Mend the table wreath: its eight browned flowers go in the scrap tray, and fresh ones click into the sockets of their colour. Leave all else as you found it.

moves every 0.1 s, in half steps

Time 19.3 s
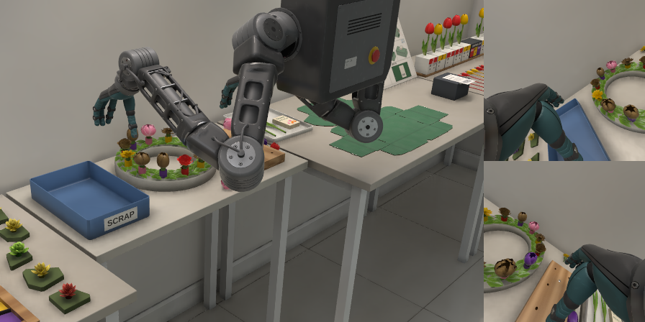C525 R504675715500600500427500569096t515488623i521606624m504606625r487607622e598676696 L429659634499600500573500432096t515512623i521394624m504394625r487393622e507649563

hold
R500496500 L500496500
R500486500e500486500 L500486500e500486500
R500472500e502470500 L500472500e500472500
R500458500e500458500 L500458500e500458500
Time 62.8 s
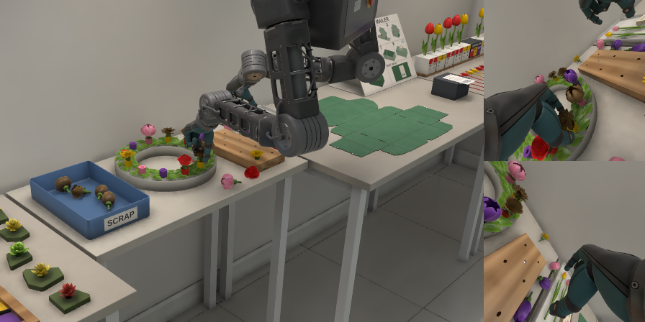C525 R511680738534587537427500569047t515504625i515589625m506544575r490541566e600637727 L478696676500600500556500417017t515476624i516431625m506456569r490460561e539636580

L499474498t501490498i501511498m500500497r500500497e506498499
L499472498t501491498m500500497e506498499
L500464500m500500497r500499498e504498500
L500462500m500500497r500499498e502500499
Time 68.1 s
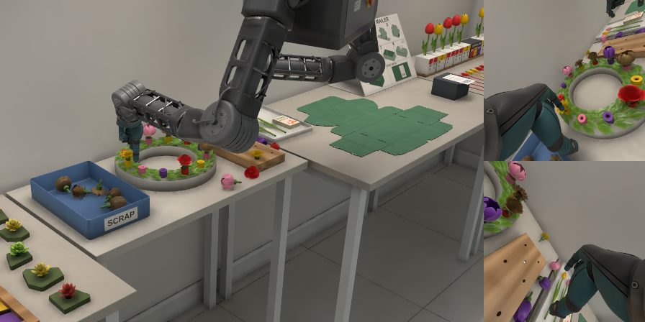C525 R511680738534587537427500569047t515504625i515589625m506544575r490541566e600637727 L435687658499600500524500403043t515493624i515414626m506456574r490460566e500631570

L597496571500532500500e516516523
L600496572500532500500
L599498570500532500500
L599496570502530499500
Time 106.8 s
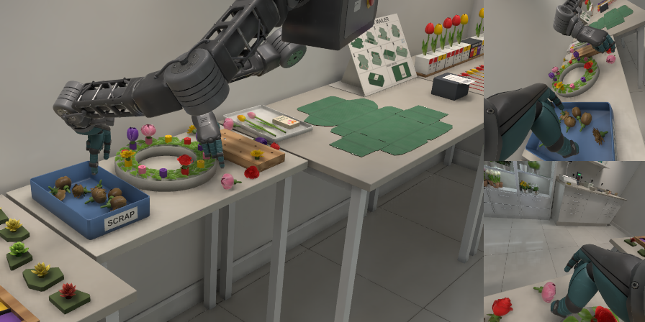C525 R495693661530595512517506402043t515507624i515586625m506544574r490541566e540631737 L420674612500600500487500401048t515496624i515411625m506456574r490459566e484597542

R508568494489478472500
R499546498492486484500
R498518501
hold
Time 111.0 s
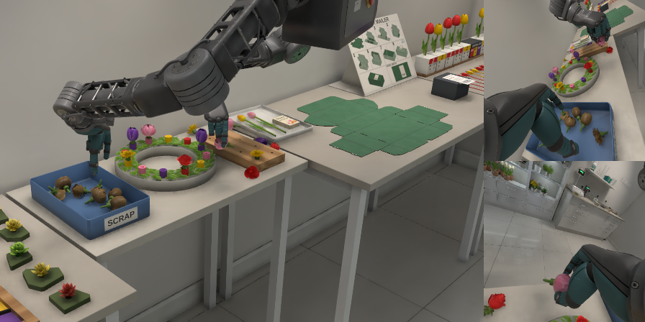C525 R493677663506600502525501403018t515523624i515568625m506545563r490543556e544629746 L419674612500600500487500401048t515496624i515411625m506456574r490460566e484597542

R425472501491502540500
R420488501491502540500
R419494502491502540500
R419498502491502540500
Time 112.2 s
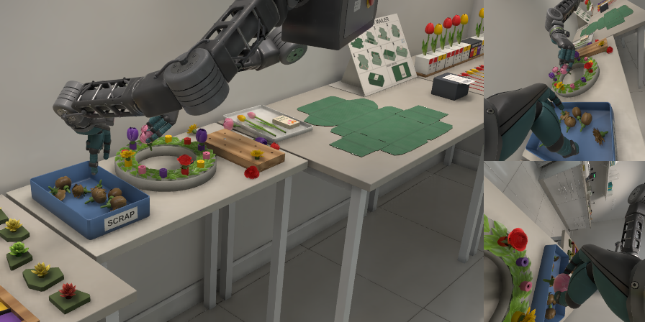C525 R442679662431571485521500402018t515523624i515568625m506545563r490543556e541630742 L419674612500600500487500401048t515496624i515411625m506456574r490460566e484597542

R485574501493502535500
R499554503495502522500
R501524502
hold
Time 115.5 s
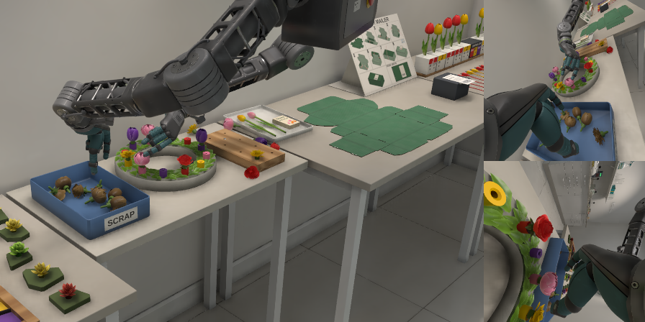C525 R443686665421558483521499402045t515506624i515588626m506543572r490540565e547633740 L419674612500600500487500401048t515496624i515411625m506456574r490460566e484597542

R590472538505496487500
R598488541504496485500
R601496542504496485500
R600498545502494486500
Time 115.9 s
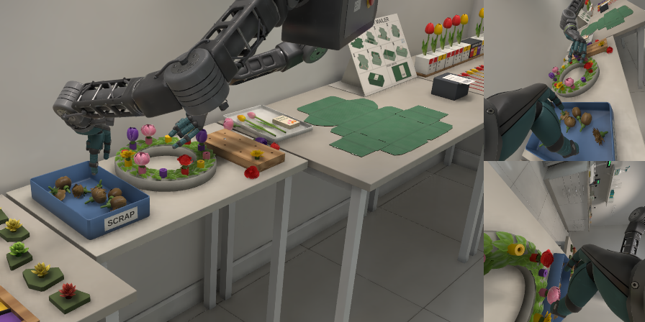C525 R463683673427566483524501403045t515506624i515588626m506543574r490540566e560631754 L419674612500600500487500401048t515496624i515411625m506456574r490460566e484597542

R602498544504494485500
R600500545504496485500
R601500542504496485500
R600500545504496485500
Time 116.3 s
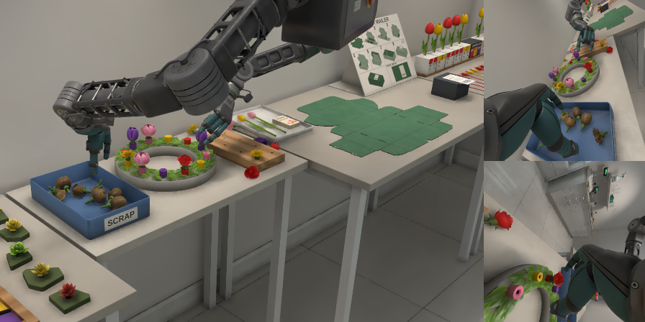C525 R484683682435574482527500404045t515506624i515588626m506543574r490540566e573625765 L419674612500600500487500401048t515496624i515411625m506456574r490459566e484597542

R600500545505496487500
R600502545505496487500
R601506542504496485500
R599510543504496485500
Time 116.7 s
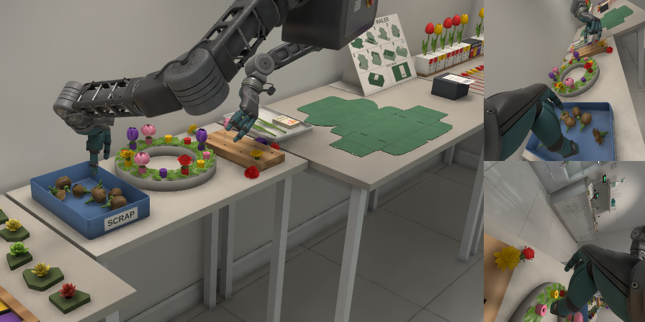C525 R505684691443580483529501404045t515506624i515588626m506543574r490540566e586616775 L420674612500600500487500401048t515496624i515411625m506456574r490460566e484597542

R594524543504496485500
R586540538505494487500
R557556526503496488500
R528562511504496489500
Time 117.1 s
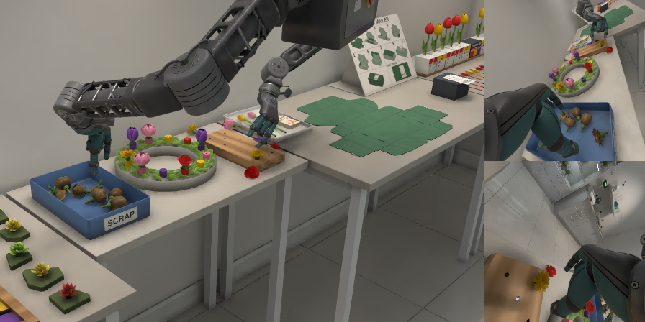C525 R520693698451586483532500405045t515506624i515588626m506543574r490540566e594609779 L420674612500600500487500401048t515496624i515411625m506456574r490459566e484597542

R507544501501498493500
R500518500
hold
hold
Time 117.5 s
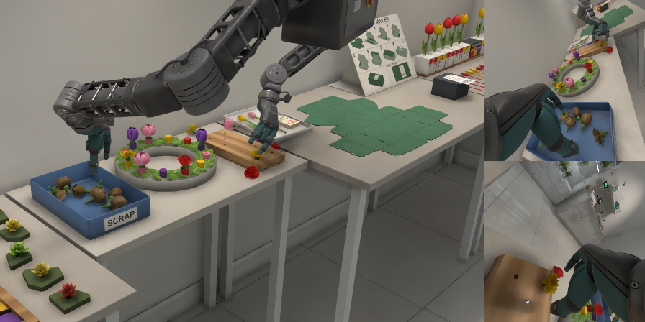C525 R521697698453587483533500406045t515506624i515588626m506543574r490540566e592611778 L420674612500600500487500401048t515496624i515411625m506456574r490460566e484597542

hold
R501518502t500504500i500497500
R503536505
R503540505t500503500
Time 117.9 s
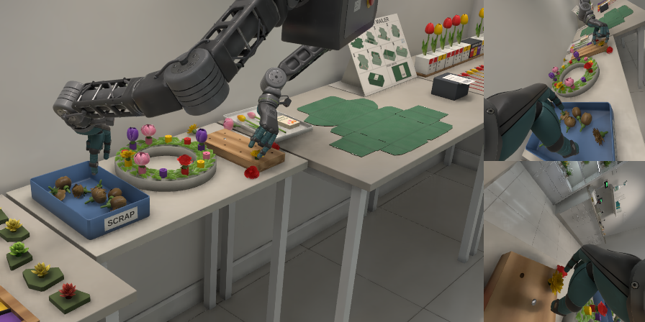C525 R521701698453587483533500406040t515509624i515585626m506543574r490540566e592612777 L419674612500600500487500401048t515496624i515411625m506456574r490460566e484597542

R502530504t500504500i500497500
R501516502t500501500i500499500
Rt500506500i500494500r500500499
Rt500499500i500501500r500500501
Rt500498500r500500501
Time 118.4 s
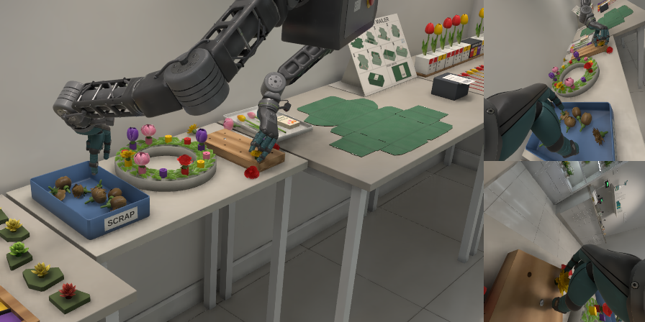C525 R521704698453587483533500406034t515513624i515581626m506543574r490540566e592614776 L419674612500600500487500401048t515496624i515411625m506456574r490460566e484597542

R500500500
Rt500511500i500490500
Rr500500499
Rt500511500i500489500
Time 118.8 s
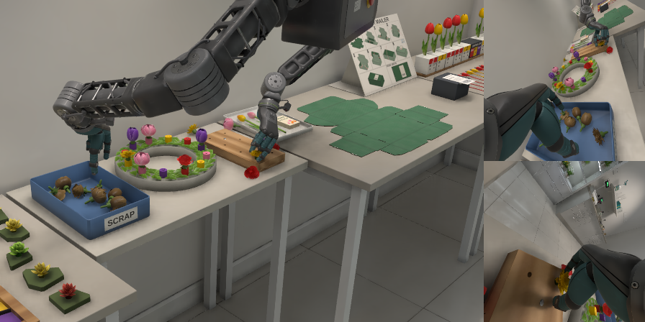C525 R521704698453587483533500406026t515518625i515576626m506543574r490540567e592614776 L419674612500600500487500401048t515496624i515411625m506456574r490460566e484597542

Rt500501499i500496499
Rt500502499i500495499m500500498r500500498
Rm500500497r500500497
R500498500t500505500i500496500m500500497r500500497
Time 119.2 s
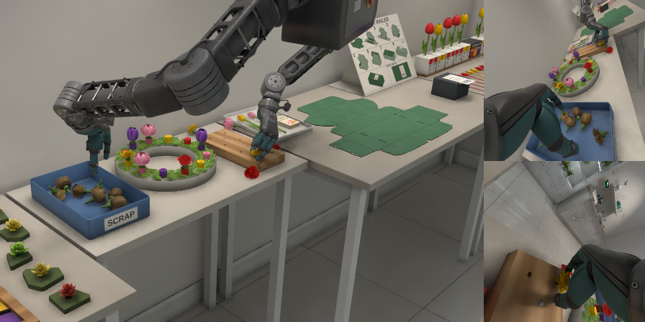C525 R521704698453587483533500406022t515520624i515572625m507543572r490540564e592614776 L419674612500600500487500401048t515496624i515411625m506456574r490460566e484597542

R500492500m500500497r500500497
R500482500i500497500r500501498
R500472500t501505499i501495499m500501498
R500464500
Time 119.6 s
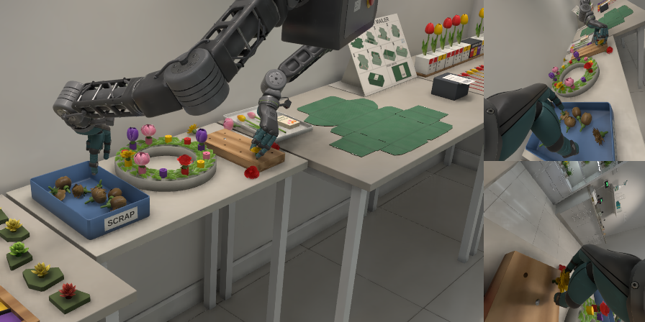C525 R521701699453587483533500406021t515521624i515571625m507543569r490541561e592612777 L419674612500600500487500401048t515496624i515411625m506456574r490459566e484597542

R500458500
R500464500t500504500i500497500
R497478499
hold
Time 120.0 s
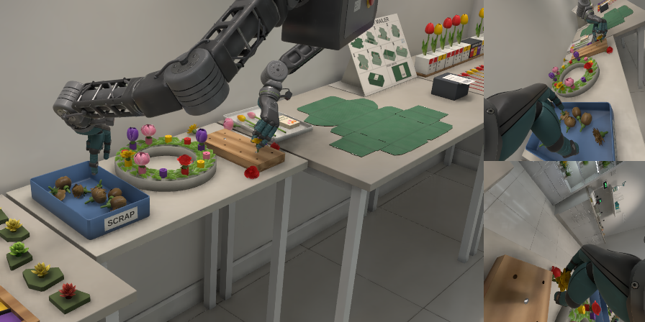C525 R521694699453587483533500406019t515523624i515570625m507544568r490541561e593609779 L419674612500600500487500401048t515496624i515411625m506456574r490459566e484597542

R500500500
hold
R496500497500498500500
R474496484503490501500
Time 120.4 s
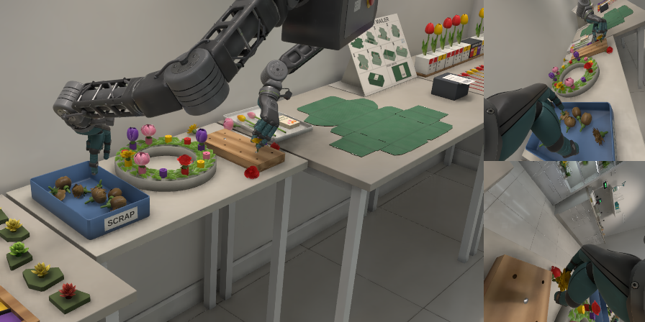C525 R521694698453587483533500406019t515523624i515570625m507544568r490541561e593610779 L420674612500600500487500401048t515496624i515411625m506456574r490459566e484597542

R446492471506482504500
R421490456509474505500
R408490449511470504500
R401490444511466504500
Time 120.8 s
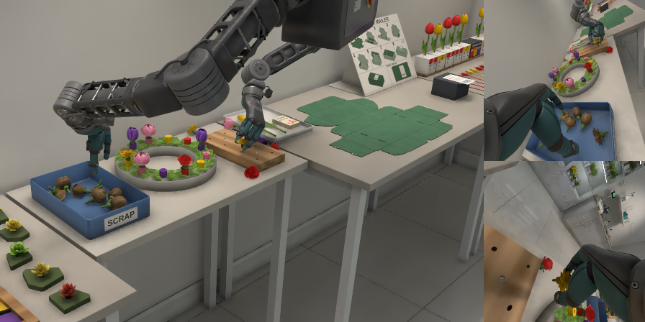C525 R507693691454586480548506412018t515523624i515569625m507544568r490541561e579618773 L420674612500600500487500401048t515496624i515411625m506456574r490460566e484597542

R399488445511466504500
R399488445512466505500t500505499i500495499r500500499
R403492447510468506500
R420504455509470505500
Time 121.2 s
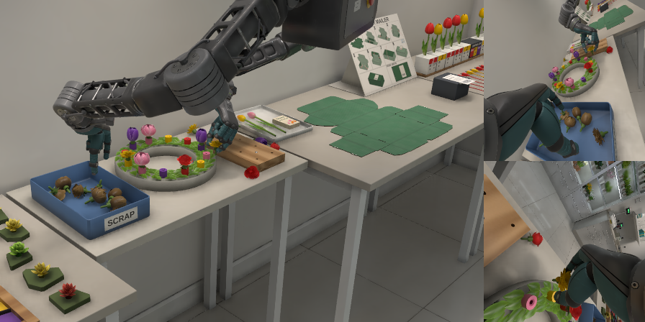C525 R487691679456586476567514427018t515524624i515569625m507544568r490541560e556624762 L419674612500600500487500401048t515496624i515411625m506456574r490460566e484597542

R439514467508476503500
R469514482505486502500
hold
hold
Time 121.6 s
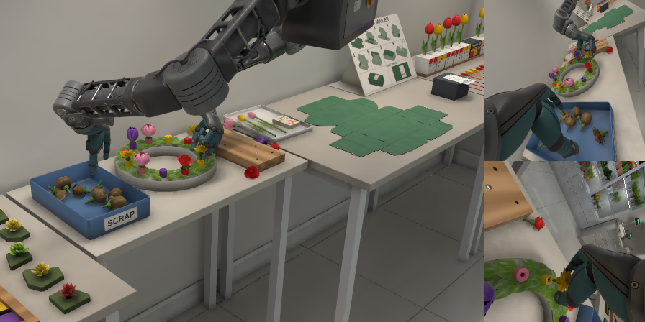C525 R479693675457587474575518436018t515523624i515569625m507544568r490541560e545625756 L419674612500600500487500401048t515496624i515411625m506456574r490459566e484597542

R501500502
hold
R499500503497500499500
R497500508494500496500
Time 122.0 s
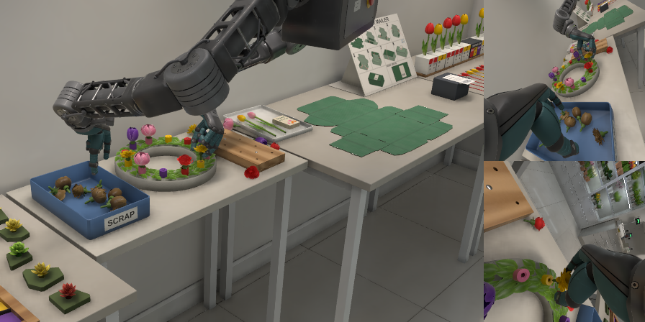C525 R479693675457586474574517436019t515523624i515569625m507544568r490541560e545625756 L419674612500600500487500401048t515496624i515411625m506456574r490460566e484597542

R499504512492500497500
R499510507
R503516501
R501518497
